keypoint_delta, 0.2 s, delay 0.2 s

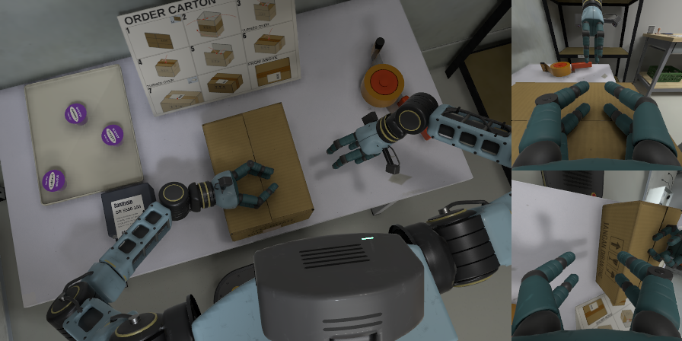R 211 1094 329, -50 86 -13, -80 -51 -31, 57, tips 19 -37 131, 19 36 131, -19 36 131, -19 -36 131. L 29 1100 267, 95 18 25, 25 0 -97, 20, tips 18 18 131, 19 -18 131, -19 -18 131, -19 18 131. Base. Camera 1250, 0 97 26, 100 0 0

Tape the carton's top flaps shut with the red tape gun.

R577519577570507524552544502t500500500i500501500m500501500r500499500 L500501500501500497498500505t500500500i500500500m500504499r500497499 B500500500
